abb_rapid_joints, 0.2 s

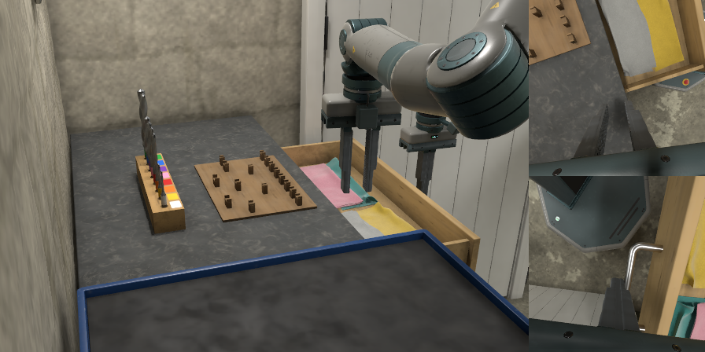R joints -8 29 -47 112 12 -85 -67, 256 -166 721, 1 1 -100, 88 48 1, 0. L joints 36 50 -69 125 51 -90 -2, 403 241 913, 0 -1 -100, -95 -32 0, 29. Torso joints 911. Camera 366 1246 1378, 18 -89 -41, -98 -20 -1
T_ROB_R: MoveAbsJ [-7.9,28.5,-47.3,112.0,12.4,-84.5,-67.3], vmax, fine, tool0;
T_ROB_R: g_MoveTo 0.0;
T_ROB_L: MoveAbsJ [36.2,49.9,-69.0,125.3,50.6,-89.8,-2.2], vmax, fine, tool0;
T_ROB_L: g_MoveTo 29.1;
Set_torso [911.2];

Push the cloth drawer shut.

T_ROB_R: MoveAbsJ [-5.4,26.7,-47.4,110.0,12.3,-83.2,-67.8], vmax, fine, tool0;
